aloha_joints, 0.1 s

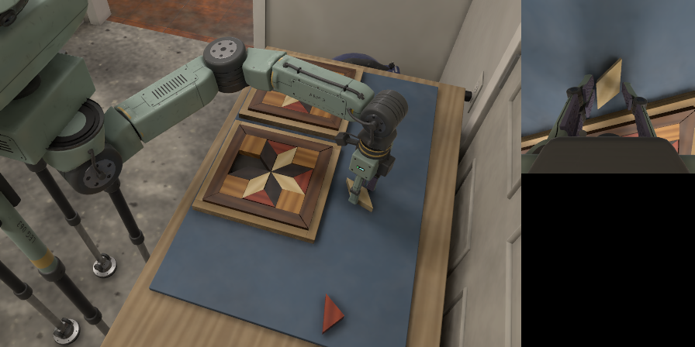R joints -62 98 86 81 -97 -96 1, 771 210 44, 0 0 -100, -35 -94 0, 47. Torso joints 609. Base. Camera 735 -426 878, -19 58 -79, 95 31 0
[-1.087, 1.711, 1.493, 1.422, -1.697, -1.669, 0.013, 0.39, 0.609, 0.000, 0.000, 0.000]

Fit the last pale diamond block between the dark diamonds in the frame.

[-1.086, 1.710, 1.493, 1.422, -1.697, -1.670, 0.014, 0.29, 0.609, 0.000, 0.000, 0.000]
